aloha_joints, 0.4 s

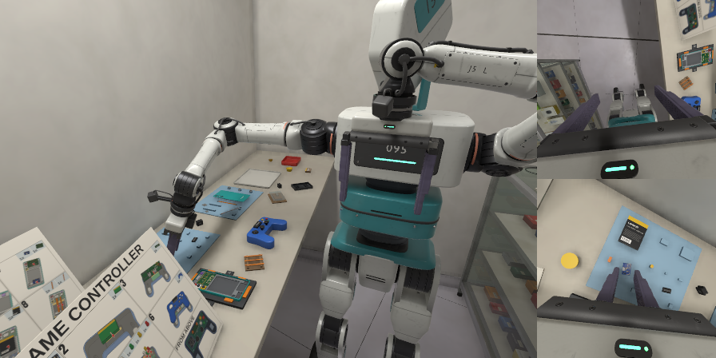R joints 65 89 -80 102 -114 79 -95, 368 -595 51, 3 -35 -94, -93 -37 10, 34. L joints 125 10 -89 87 124 -98 80, 373 -15 348, 0 0 -100, 0 -100 0, 128. Torso joints 404. Base. Camera 936 3 611, -84 -39 -38, -41 91 -1
[2.179, 0.167, -1.561, 1.513, 2.168, -1.706, 1.391, 1.00, 1.132, 1.560, -1.398, 1.777, -1.991, 1.372, -1.658, 0.27, 0.404, 0.000, 0.000, 0.000]

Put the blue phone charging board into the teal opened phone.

[2.180, 0.166, -1.561, 1.513, 2.168, -1.706, 1.391, 1.00, 1.126, 1.562, -1.402, 1.781, -1.998, 1.360, -1.648, 0.27, 0.404, 0.000, 0.000, 0.000]
